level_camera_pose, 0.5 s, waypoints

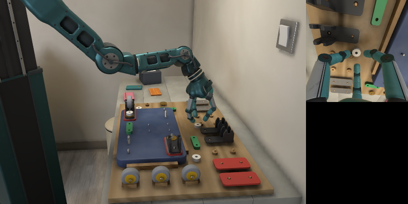R 167 459 914, 0 100 -1, -95 0 31, 38, tips 0 -27 152, 24 14 153, -24 14 153. Base. Camera 1323, -1 40 92, 100 1 0
R542615479500600499405500531038t500500500i500500500m500500500 B500500500

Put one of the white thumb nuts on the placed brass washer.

R542622478500600500403500525038
